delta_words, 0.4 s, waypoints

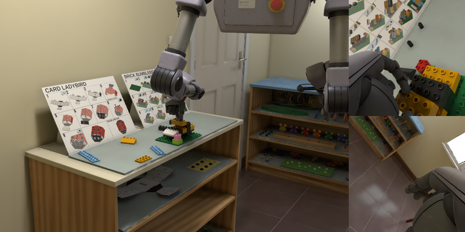R 654 389 1553, 31 95 -8, 56 -11 82, 96, tips 15 -12 123, 26 105 124, 5 106 125, -16 106 122, -40 102 103. L 24 466 1705, 1 100 0, 34 0 -94, 15, tips 14 -25 109, 23 -66 110, 5 -45 63, -12 -42 56, -28 -40 51. Base. Camera 1361, 0 25 97, 100 -1 0

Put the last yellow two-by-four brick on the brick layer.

R right 0 tipaway 0t500500500 L right 1 down 15 away 1 tipaway 0 close 15t502488496i499511495m500500500r500500500l500500500 B500500500
